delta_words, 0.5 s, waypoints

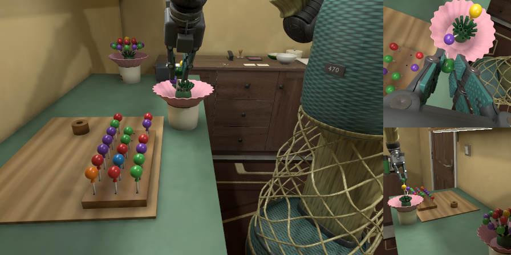R -30 151 611, -12 85 52, 99 5 14, 19. Camera 380, 1 46 89, 100 -2 0

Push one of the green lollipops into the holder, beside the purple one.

R right 22 down 14 away 36 tipaway 12 ccw 1 tipleft 1 close 7
